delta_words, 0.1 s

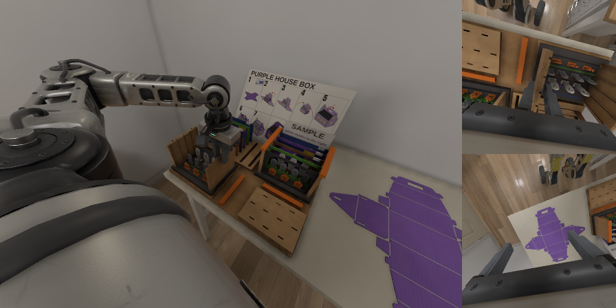R 437 57 -77, 0 100 0, -73 0 68, 110. L -32 355 341, 0 100 0, -81 1 59, 20. Base. Head 43 45. Camera 483, 0 71 71, 100 0 0

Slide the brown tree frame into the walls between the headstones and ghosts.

R right 0 L up 10
